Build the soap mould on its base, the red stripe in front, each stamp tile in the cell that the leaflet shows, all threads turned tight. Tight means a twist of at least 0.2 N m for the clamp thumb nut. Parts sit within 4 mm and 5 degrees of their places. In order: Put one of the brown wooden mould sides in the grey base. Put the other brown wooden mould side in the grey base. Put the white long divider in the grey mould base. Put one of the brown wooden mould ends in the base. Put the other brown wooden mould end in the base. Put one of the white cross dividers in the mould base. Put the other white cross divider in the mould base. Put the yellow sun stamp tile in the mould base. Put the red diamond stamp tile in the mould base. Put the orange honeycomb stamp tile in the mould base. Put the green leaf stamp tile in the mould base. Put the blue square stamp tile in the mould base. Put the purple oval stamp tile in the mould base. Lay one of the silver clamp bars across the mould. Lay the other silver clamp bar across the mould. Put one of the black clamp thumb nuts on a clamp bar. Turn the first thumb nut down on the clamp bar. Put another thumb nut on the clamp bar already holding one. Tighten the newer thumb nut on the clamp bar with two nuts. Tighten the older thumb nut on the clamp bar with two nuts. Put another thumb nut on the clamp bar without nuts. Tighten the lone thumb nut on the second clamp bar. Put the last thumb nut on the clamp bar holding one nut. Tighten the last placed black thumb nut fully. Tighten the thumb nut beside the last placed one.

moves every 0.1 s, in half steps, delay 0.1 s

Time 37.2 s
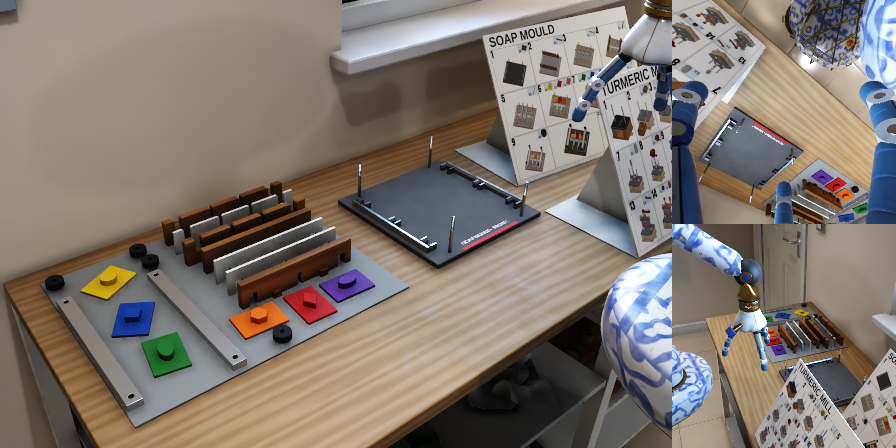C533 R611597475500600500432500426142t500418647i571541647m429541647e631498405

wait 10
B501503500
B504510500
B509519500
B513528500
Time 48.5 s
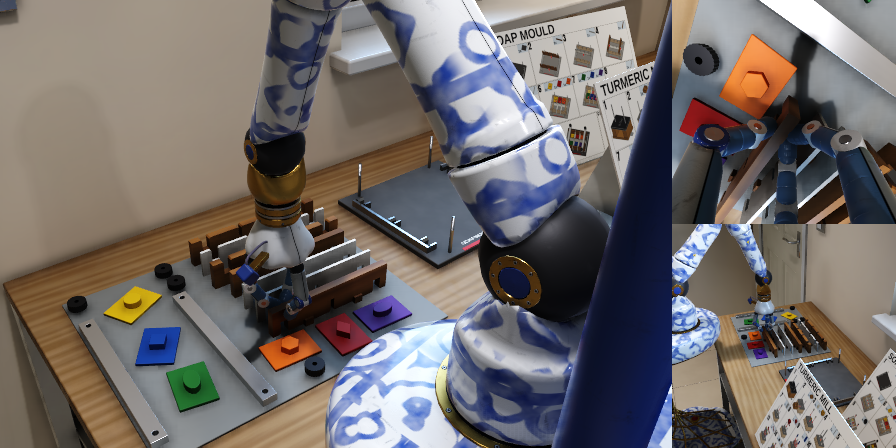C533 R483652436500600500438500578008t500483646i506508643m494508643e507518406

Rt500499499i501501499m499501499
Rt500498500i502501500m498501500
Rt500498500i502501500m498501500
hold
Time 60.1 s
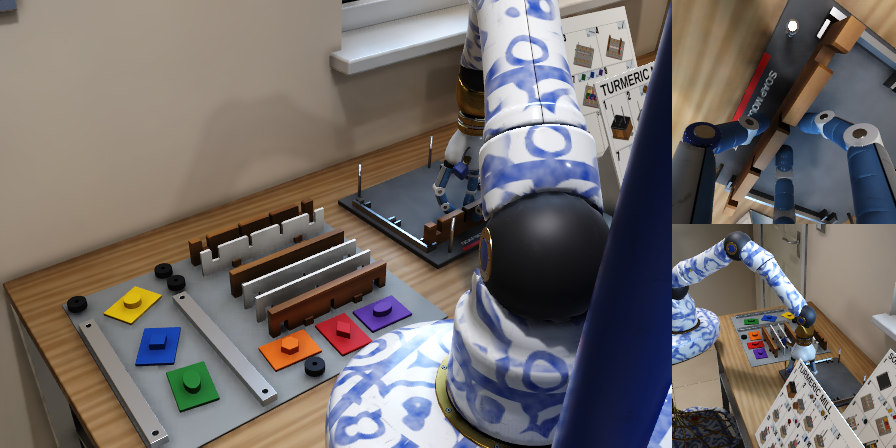C533 R558651501500600499437501578031t500476647i520512647m480512646e548537440

R474502480
R476500480502500500500
R476506482
R478512484
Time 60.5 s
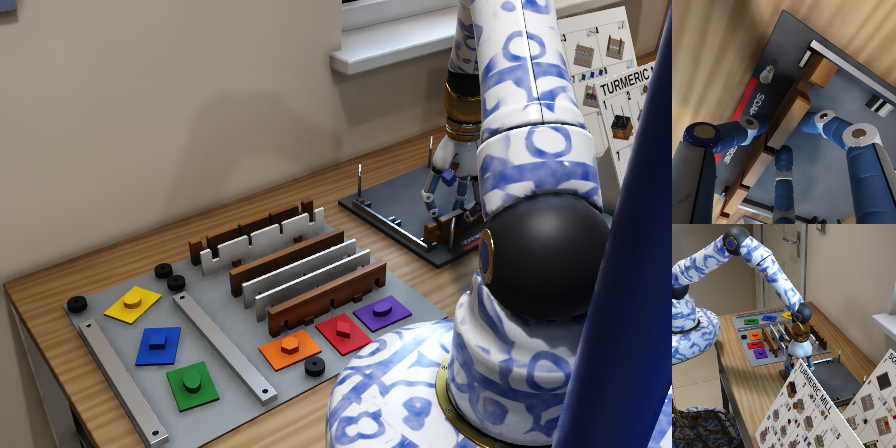C533 R553652496500600500437500578032t500476647i521512647m479512646e545534438

R487518489
R493522495
R498520498
R500512500
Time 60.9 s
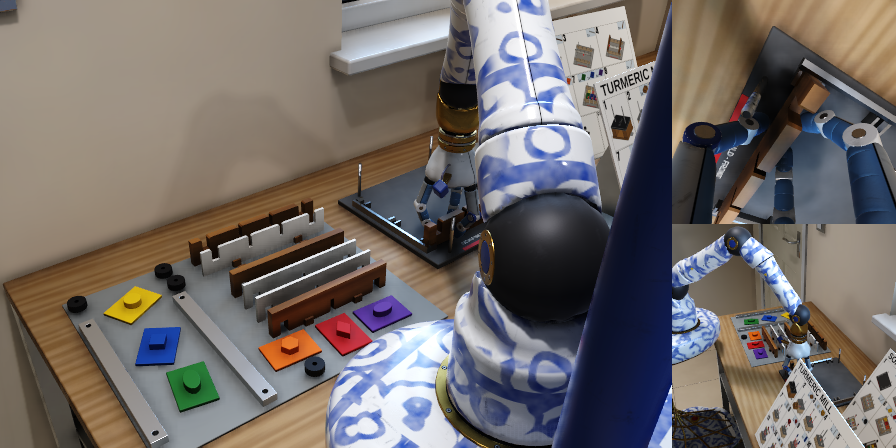C533 R550656495500600500437501578032t500476647i521512647m479512646e543535438

R502504498
hold
hold
Rt500501500i498499500
Rt500507500i494496500m505497500
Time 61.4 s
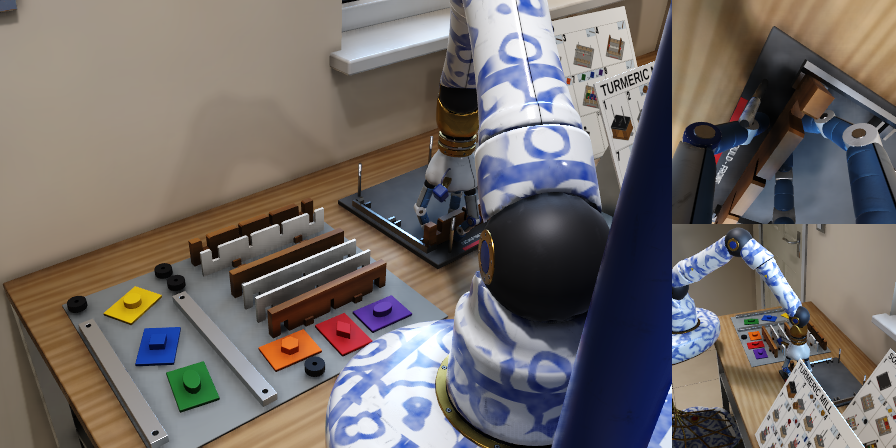C533 R551657494500600500437500578032t500476647i521512647m479512646e544535439

Rt500511500i490494500m510494500
Rt500507500i495497499
Ri495497499m504497500
Rt500504498i496497498m502498498
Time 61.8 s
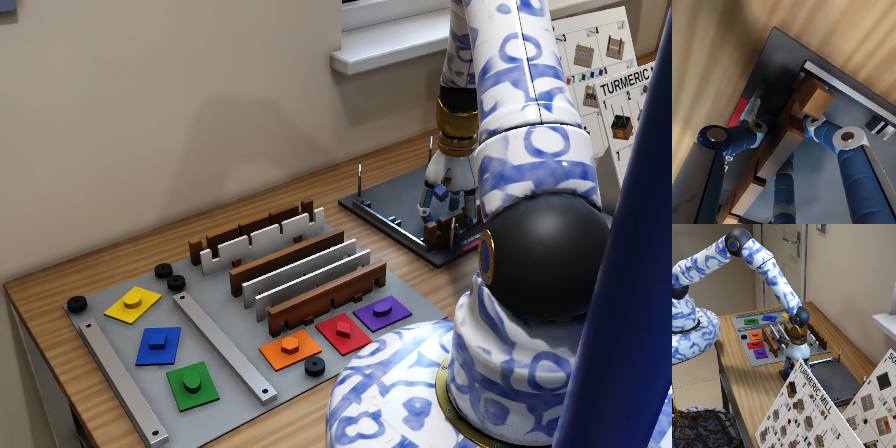C533 R551657494500600500437500578016t500483647i514509647m487509647e544535439

Rt500514492i483489490m514490490
Rt500523487i475484482m524485482
Rt500523487i476484481m524485482
Ri481485484m519486485
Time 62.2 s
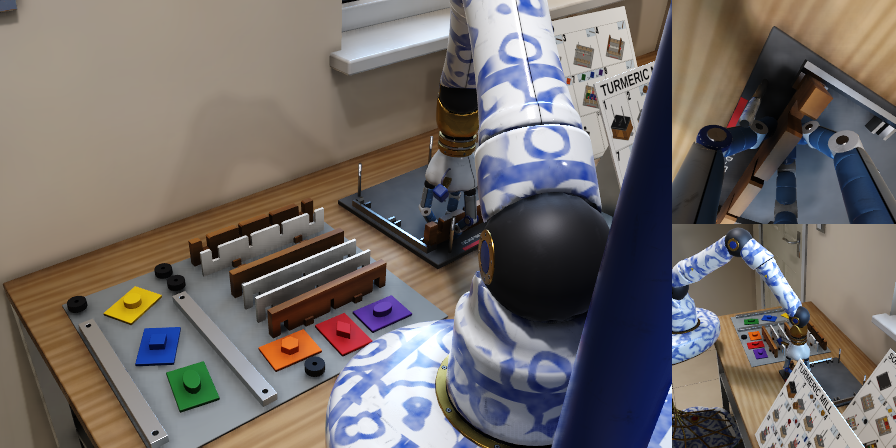C533 R551657494500600500437500578006t500485646i505507644m494507643e544535439

Rt500521488i482485485m518486486
Rm517487486
Ri483486486m516487487
Rt500520489
R500498496
R501498488
R502500476i484486486
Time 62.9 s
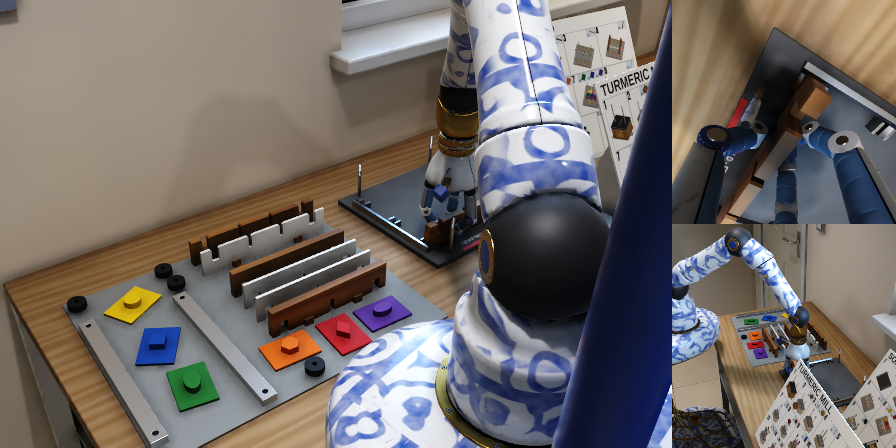C533 R551657494500600500437500578006t500485646i505507644m494507643e544535438

R502500464m516487488
R502500456t500517490i485484487
R503500451t500516491
R503502451i487483487m517484487
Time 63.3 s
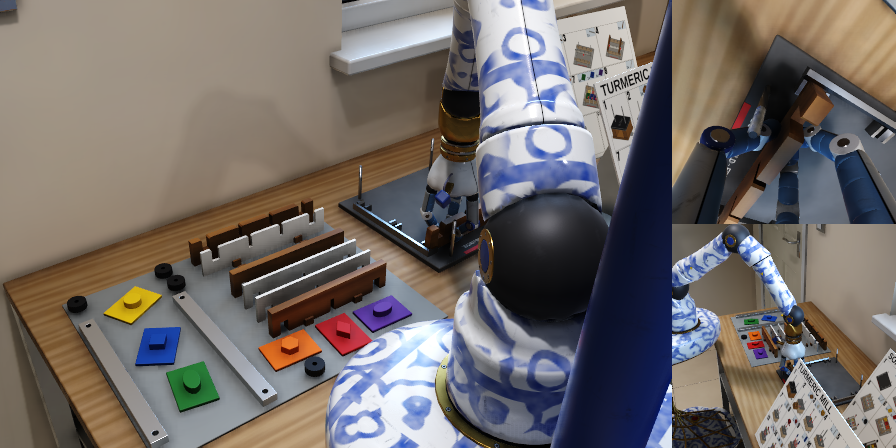C533 R551656489500600501437499578008t500489645i503511644m492511644e544532436

R503502449t500514492i487483488m516483487
R503502451t500512493i489482489m516483488
R506502455t500511494
Rt500510494i490481490
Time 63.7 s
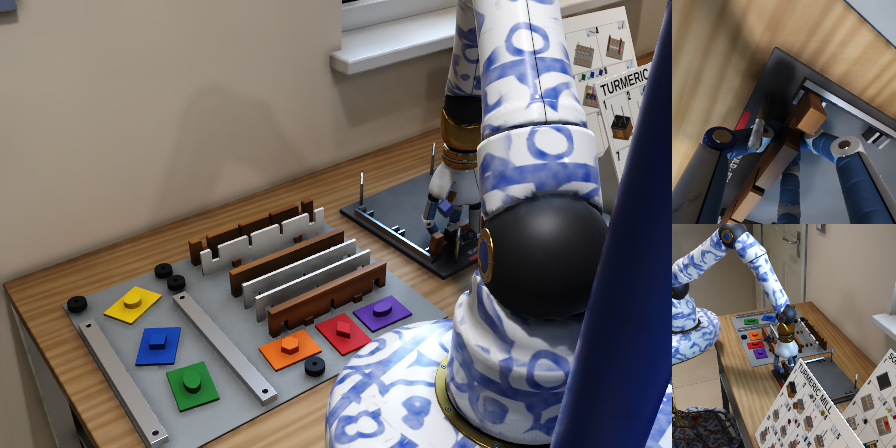C533 R551656483500600502437499578010t500491644i501514643m491514646e544529434

R505504485i491481491m516482488
R502504500t500509495
R503502508i491483491m515483489
R503502508
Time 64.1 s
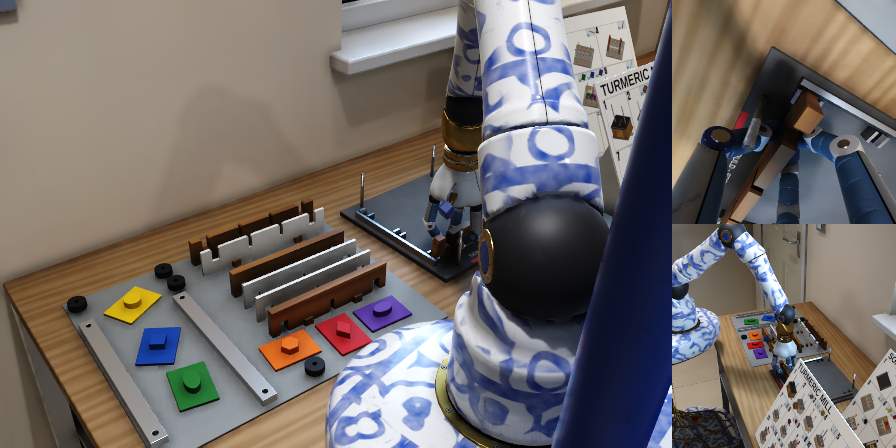C533 R551656482500600500437500578009t500489645i502512644m491512645e544528433

Ri491487492
Ri491486492
Rm513487490
Rt500512494i490490493m512489492
Rt500505497i496494497m505495496
Rt500499500i500501500m500501500
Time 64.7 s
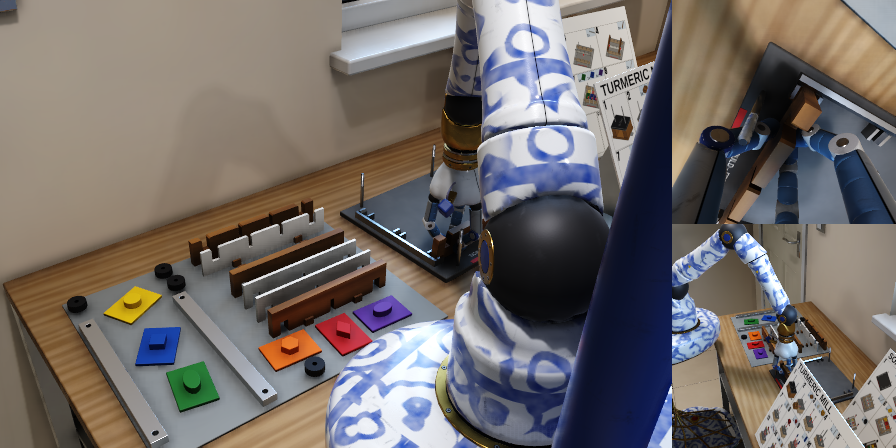C533 R551657483500600500437500578008t500487646i503510644m492510645e544529434

Ri501501500m499501500
Rt500499500i502501500m499501500
Rt500498500i502500500m498500500
Rt500496500i503501500m497501500
Rt500492500i513503501m490502500
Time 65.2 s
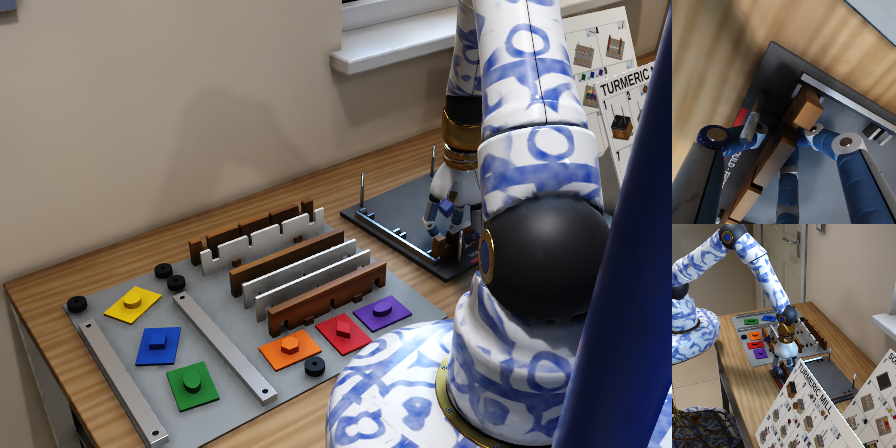C533 R551657483500600500437500578013t500485646i505512644m490512646e544529434

Ri516504502m488502501
Ri512500502m492500501
Rt500498501m496499501
R500490500i502498501
